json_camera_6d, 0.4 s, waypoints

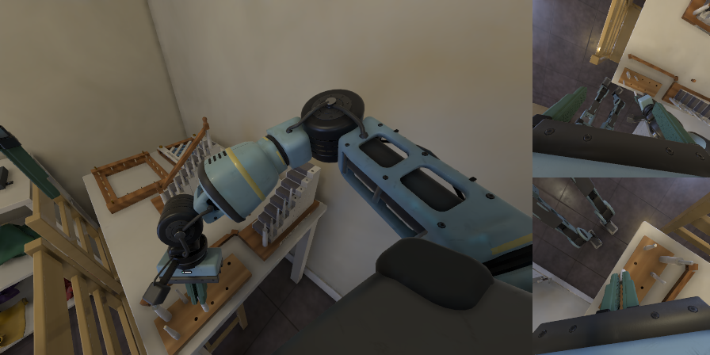R -149 265 395, 0 92 39, -100 0 -2, 6. L -319 45 192, 0 79 61, 54 -51 66, 110. Base. Head -29 38. Camera 605, 0 -79 -62
{"right": {"position": [-0.149, 0.265, 0.395], "rotation": [0.021, 0.387, -0.922, -1.000, 0.005, -0.021], "gripper": 0.006}, "left": {"position": [-0.319, 0.045, 0.192], "rotation": [-0.840, -0.333, 0.429, 0.543, -0.514, 0.664], "gripper": 0.110}, "base": [0.000, 0.000, 0.000], "head": [-0.512, 0.663]}

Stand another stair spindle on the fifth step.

{"right": {"position": [-0.012, 0.216, 0.392], "rotation": [0.021, 0.384, -0.923, -1.000, 0.009, -0.019], "gripper": 0.000}, "left": {"position": [-0.319, 0.045, 0.193], "rotation": [-0.840, -0.334, 0.429, 0.543, -0.513, 0.665], "gripper": 0.110}, "base": [0.000, 0.000, 0.000], "head": [-0.513, 0.663]}
